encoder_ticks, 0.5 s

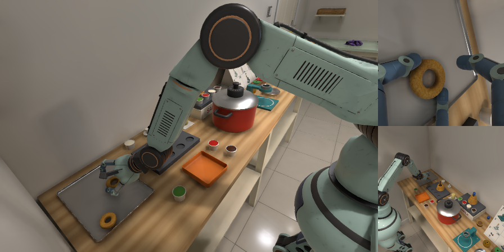R joints -27 55 96 10 -27 55, 634 316 31, 72 30 -62, 61 -71 36, 56, tips 0 -38 146, 28 16 145, -32 21 146. Torso joints 314. Base. Camera 115 500 545, 53 -64 -55, -79 -61 -5
1741,2669,3139,2165,1745,2669,56,0,-38,146,28,16,145,-32,21,146,314,0,0,2048

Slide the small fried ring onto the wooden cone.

1770,2596,3193,2149,1767,2675,41,0,-33,146,27,16,145,-27,13,145,314,0,0,2048
